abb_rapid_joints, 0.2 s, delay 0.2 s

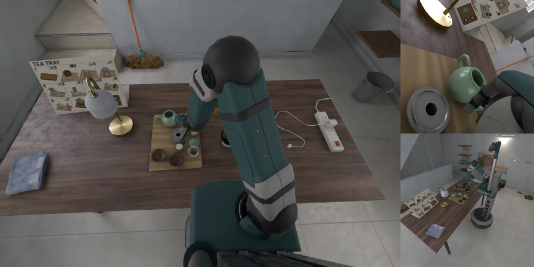R joints -31 36 129 -24 -15, 464 253 107, 12 -11 -99, 72 69 1, 34, tips 15 13 125, 15 80 126, 6 44 74. Torso joints 663. Base. Head 0 60. Camera 7 173 848, 50 0 -87, 0 -100 0
MoveAbsJ [-31.4,36.4,128.7,-23.8,-15.4], vmax, fine, tool0;
g_MoveTo 33.8;
Set_thumb [14.9,13.1,124.6];
Set_index [14.8,80.1,125.7];
Set_middle [6.3,43.8,74.1];
Set_torso [662.6];
Set_base [0.0,0.0,0.0];
Set_head [0.1,60.0];

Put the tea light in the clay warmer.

MoveAbsJ [-39.3,39.1,132.3,-29.7,-17.8], vmax, fine, tool0;
g_MoveTo 34.0;
Set_thumb [14.7,13.2,124.6];
Set_index [14.8,80.0,125.7];
Set_middle [6.4,43.8,74.3];
Set_base [0.1,0.0,0.0];
